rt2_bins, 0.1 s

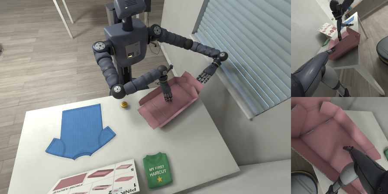R 453 67 821, -32 -8 -95, 92 22 -32, 96, tips 21 -32 114, 25 134 107, 4 150 104, -16 135 107, -36 121 88. L 530 411 845, 4 -26 -97, -16 95 -26, 96, tips 16 31 114, 25 -138 103, 4 -144 111, -17 -139 104, -37 -122 87. Base. Camera 856 -403 1677, -42 32 -85, 54 84 5

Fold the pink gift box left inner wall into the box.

0 128 128 126 128 128 128 1 128 128 128 128 128 128 128 128 128 128 128 128 128 128 128 128 128 128 128 128 128 0 128 128 128 128 128 128 128 128 128 128 128 128 128 128 128 128 128 128
